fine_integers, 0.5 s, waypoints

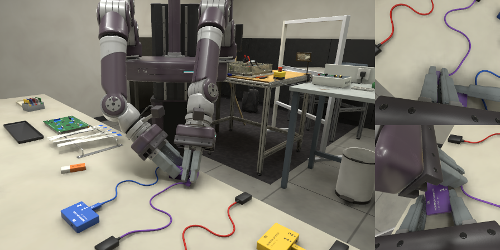R 544 53 24, 17 74 -66, 97 -23 -1, 44. L 594 84 24, 58 -14 -80, -23 -97 0, 9. Camera 1164 95 344, -95 -3 -31, -3 100 1
54436,5259,2372,-19364,-15238,-8698,4364,59411,8433,2401,28920,-3404,9563,942

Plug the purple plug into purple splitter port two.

54691,5206,2281,-19458,-15247,-8659,3381,58888,8550,2416,28976,-3294,9622,0
